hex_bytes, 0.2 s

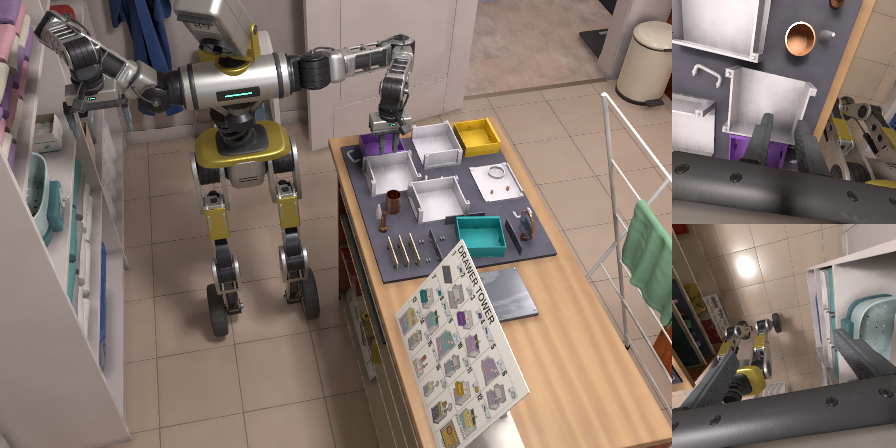R -557 1090 1337, 0 100 0, -98 0 -22, 110. L 141 1378 1595, -1 100 -1, -98 -1 -20, 26. Base. Camera 1547, -1 73 69, 100 1 0

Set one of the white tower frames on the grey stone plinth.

80080080080080080000071D5EE8BB800800800C32800800800
